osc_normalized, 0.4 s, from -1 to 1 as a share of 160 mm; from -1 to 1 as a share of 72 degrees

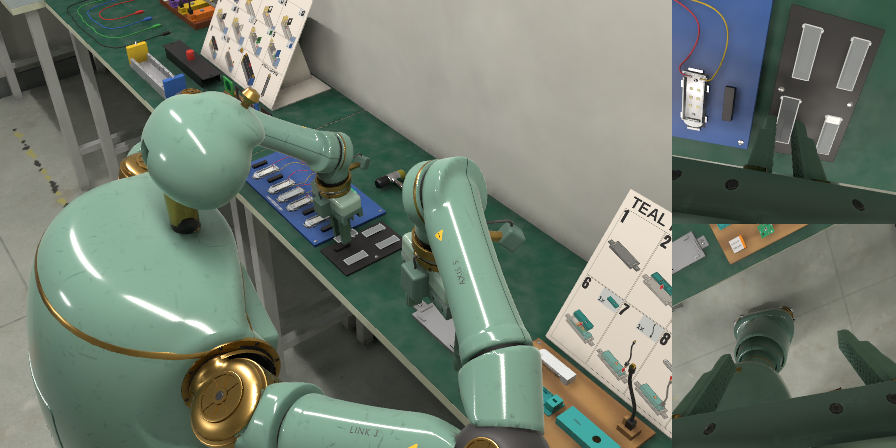R 346 -224 329, 0 0 -100, 0 -100 0, 110. L 448 320 38, 9 1 -100, 18 -98 1, 17. Base. Camera -13 -796 1041, 29 72 -63, 91 -40 -4

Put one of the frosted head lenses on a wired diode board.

[0.000, 0.000, 0.000, 0.000, 0.000, 0.000, -1.00, -0.100, 0.422, 0.059, -0.007, 0.043, -0.010, 0.73, 0.000, 0.000, 0.000]
